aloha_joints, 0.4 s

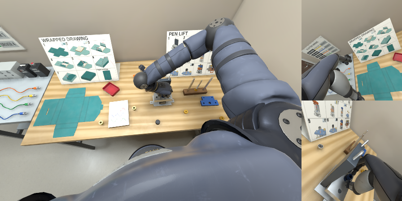R joints 90 28 -122 111 -102 103 3, 411 -221 98, 0 -9 -100, -11 -99 9, 21, tips 15 29 124, 24 65 125, 6 65 125, -10 43 58, -22 41 52. L joints 92 66 -53 107 78 -98 36, 508 342 458, 0 0 -100, -100 0 0, 96, tips 15 12 123, 23 -106 124, 6 -106 125, -10 -40 66, -21 -39 59. Torso joints 749. Base. Head -21 61. Camera 112 -24 643, 46 -18 -87, -36 -93 0
[1.603, 1.156, -0.929, 1.870, 1.366, -1.704, 0.623, 1.00, 0.015, 0.012, 0.123, 0.023, -0.106, 0.124, 0.006, -0.106, 0.125, -0.010, -0.040, 0.066, -0.021, -0.039, 0.059, 1.564, 0.486, -2.121, 1.935, -1.774, 1.798, 0.045, 0.22, 0.015, 0.029, 0.124, 0.024, 0.065, 0.125, 0.006, 0.065, 0.125, -0.010, 0.043, 0.058, -0.022, 0.041, 0.052, 0.749, 0.000, 0.000, 0.000, -0.372, 1.058]

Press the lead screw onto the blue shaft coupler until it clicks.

[1.605, 1.154, -0.929, 1.872, 1.365, -1.707, 0.626, 1.00, 0.015, 0.012, 0.123, 0.023, -0.106, 0.124, 0.005, -0.106, 0.125, -0.010, -0.040, 0.067, -0.021, -0.039, 0.060, 1.654, 0.684, -2.080, 2.130, -1.674, 1.838, 0.147, 0.27, 0.015, 0.027, 0.124, 0.024, 0.067, 0.125, 0.006, 0.068, 0.125, -0.010, 0.041, 0.063, -0.021, 0.039, 0.057, 0.749, 0.000, 0.000, 0.000, -0.370, 1.057]
